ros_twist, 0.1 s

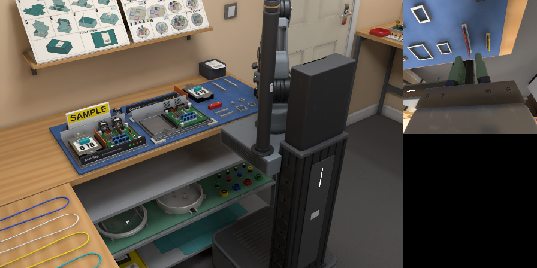R 329 -176 943, 0 0 -100, -1 -100 0, 24. Base. Camera -1029 1065 1810, 72 -46 -52, -55 -83 -2

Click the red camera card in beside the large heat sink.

twist: {linear: {x: 0.052, y: 0.004, z: -0.053}, angular: {x: 0.00, y: 0.00, z: 0.00}}
gripper: {position: 0.018}
cmd_vel: {linear: {x: 0.000, y: 0.000}, angular: {z: 0.00}}
